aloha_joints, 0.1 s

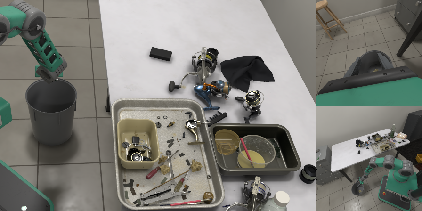R joints -3 76 22 66 -33 -20 136, 628 202 453, 52 53 -67, 71 -70 0, 60. Torso joints 393. Camera -393 -897 1827, 62 32 -71, 58 -80 14
[-0.049, 1.321, 0.389, 1.154, -0.569, -0.351, 2.373, 0.54, 0.393]

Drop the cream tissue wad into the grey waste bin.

[-0.021, 1.180, 0.427, 1.283, -0.593, -0.351, 2.333, 0.54, 0.393]
